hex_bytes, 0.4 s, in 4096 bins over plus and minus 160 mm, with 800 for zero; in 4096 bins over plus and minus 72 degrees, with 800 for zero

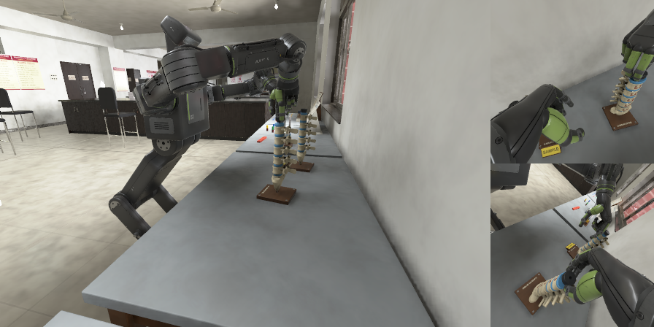R 121 98 796, 0 100 -1, 11 1 99, 21, tips 13 30 124, 24 67 125, 6 64 125, -10 40 63, -21 39 57. L 147 101 1008, -13 91 -39, -95 0 32, 32, tips 15 -14 124, 15 -79 125, 7 -44 74, -10 -40 66, -22 -40 59. Base. Camera 391, 0 31 95, 100 1 0

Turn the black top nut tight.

80B7F9800800804CADF0480C8027FE7F57EA7FB8017F48018018007DE7FA8037E3805802801800800800A8F800800800800800800800800800800800800800800800800800800
